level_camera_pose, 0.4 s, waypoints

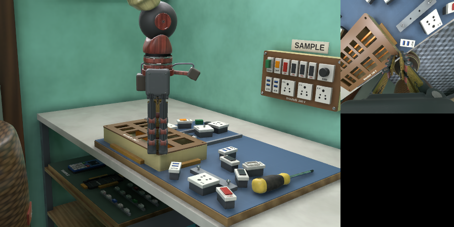R -23 295 863, 1 100 0, 2 0 -100, 15. Camera 380, 1 25 97, 100 -2 0
R494574466501600500502500400015

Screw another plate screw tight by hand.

R494574466501600500502500400008
